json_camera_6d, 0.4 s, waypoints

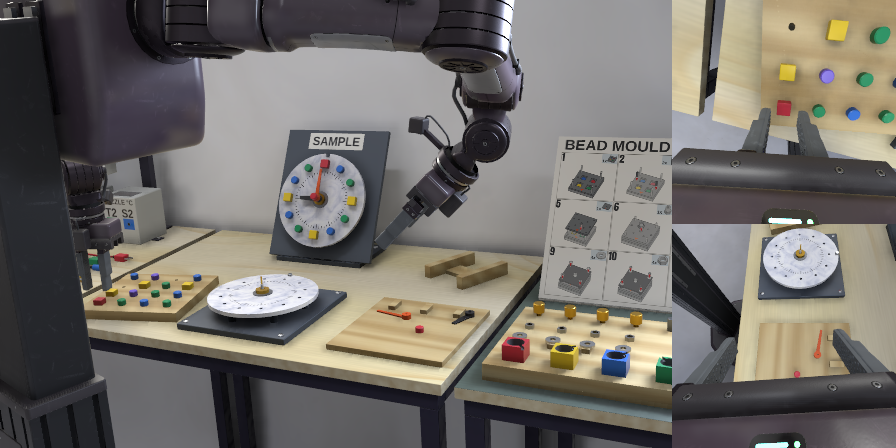R 97 7 1350, -59 66 47, 40 -28 88, 110. L -445 110 1604, 7 96 27, 96 0 -26, 30. Base. Camera 571, -7 -96 -27
{"right": {"position": [0.097, 0.007, 1.350], "rotation": [-0.706, -0.702, 0.098, 0.396, -0.276, 0.876], "gripper": 0.110}, "left": {"position": [-0.445, 0.110, 1.604], "rotation": [0.253, -0.277, 0.927, 0.965, 0.003, -0.263], "gripper": 0.030}, "base": [0.000, 0.000, 0.000]}

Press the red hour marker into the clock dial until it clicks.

{"right": {"position": [0.097, 0.007, 1.350], "rotation": [-0.706, -0.702, 0.098, 0.396, -0.275, 0.876], "gripper": 0.110}, "left": {"position": [-0.443, 0.128, 1.609], "rotation": [0.253, -0.277, 0.927, 0.965, 0.004, -0.263], "gripper": 0.030}, "base": [0.000, 0.000, 0.000]}
